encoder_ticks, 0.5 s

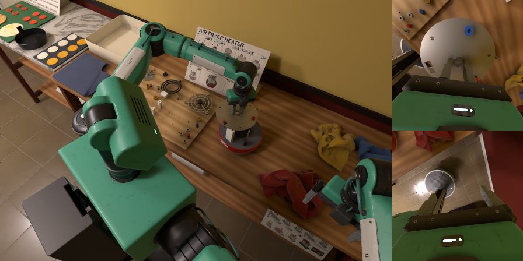R joints 14 116 17 122 -52 101 -144, 351 -408 1286, 0 0 -100, 0 -100 0, 110. L joints 103 25 -102 95 101 -83 127, 594 70 1063, 0 0 -100, 86 -50 0, 27. Torso joints 676. Base. Camera -10 -323 1887, 40 43 -81, 74 -67 1
2204,3363,2240,3434,1461,3195,413,110,3221,2335,886,3127,3199,1107,3499,27,676,0,0,2048

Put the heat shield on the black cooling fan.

2205,3364,2241,3435,1463,3195,414,110,3207,2278,892,3047,3201,1102,3503,0,677,0,0,2048
